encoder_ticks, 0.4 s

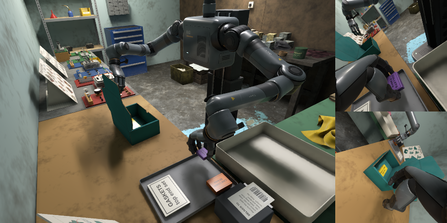R joints 22 57 -20 115 85 -69 -61, 545 -190 166, 34 2 -94, -6 100 0, 42, tips 17 17 124, 26 76 125, 6 76 125, -15 76 121. L joints -8 67 1 102 103 -83 -83, 405 413 68, 0 0 -100, -2 100 0, 45, tips 17 -10 124, 26 -71 124, 6 -72 125, -14 -65 121. Torso joints 692. Base. Camera 797 857 597, -42 -76 -50, -86 50 -5
2300,2695,1817,3360,3010,1259,1353,42,17,17,124,26,76,125,6,76,125,-15,76,121,1961,2805,2064,3208,3216,1101,1101,45,17,-10,124,26,-71,124,6,-72,125,-14,-65,121,692,0,0,2048

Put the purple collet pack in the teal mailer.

2300,2696,1818,3361,3010,1259,1353,42,17,18,124,26,76,125,6,76,125,-15,76,121,1913,2811,2081,3344,3154,1255,1374,30,18,-22,123,25,-64,123,6,-67,123,-14,-65,121,692,0,0,2048
